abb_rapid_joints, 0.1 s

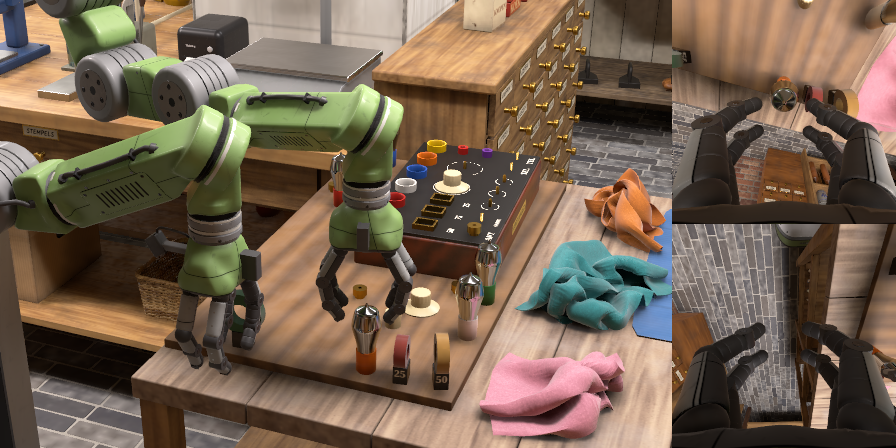R joints -2 -15 91 38 117 151 30, 503 -181 152, 0 0 -100, 0 100 0, 40, tips 18 -28 146, 18 28 146, -18 28 146, -18 -28 146. L joints -19 27 57 18 45 -128 -100, 608 18 127, 0 0 -100, 96 27 0, 48, tips 19 32 146, 18 -32 147, -18 -33 147, -18 32 147. Torso joints 745. Base. Camera 1036 -1121 821, -34 84 -43, 93 38 0
T_ROB_R: MoveAbsJ [-2.4,-15.4,91.3,38.1,117.2,151.2,29.6], vmax, fine, tool0;
T_ROB_R: g_MoveTo 39.7;
T_ROB_R: Set_thumb [18.4,-27.8,146.2];
T_ROB_R: Set_index [18.4,27.9,146.5];
T_ROB_R: Set_middle [-18.4,28.2,146.3];
T_ROB_R: Set_ring [-18.4,-28.2,146.4];
T_ROB_L: MoveAbsJ [-18.8,27.2,57.0,18.0,45.3,-127.5,-100.1], vmax, fine, tool0;
T_ROB_L: g_MoveTo 48.3;
T_ROB_L: Set_thumb [18.7,32.1,146.5];
T_ROB_L: Set_index [18.4,-32.2,146.8];
T_ROB_L: Set_middle [-18.4,-32.8,146.9];
T_ROB_L: Set_ring [-18.4,32.0,147.0];
Set_torso [745.3];
Set_base [0.0,0.0,0.0];

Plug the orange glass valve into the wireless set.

T_ROB_R: g_MoveTo 40.1;
T_ROB_R: Set_thumb [18.4,-28.1,146.3];
T_ROB_R: Set_index [18.4,28.2,146.5];
T_ROB_R: Set_middle [-18.4,28.5,146.5];
T_ROB_R: Set_ring [-18.4,-28.5,146.5];
T_ROB_L: MoveAbsJ [-18.8,26.8,54.8,19.1,43.8,-125.0,-101.7], vmax, fine, tool0;
T_ROB_L: g_MoveTo 48.7;
T_ROB_L: Set_thumb [18.7,31.9,146.9];
T_ROB_L: Set_index [18.4,-32.1,146.7];
T_ROB_L: Set_middle [-18.4,-32.4,146.8];
T_ROB_L: Set_ring [-18.4,32.0,146.9];
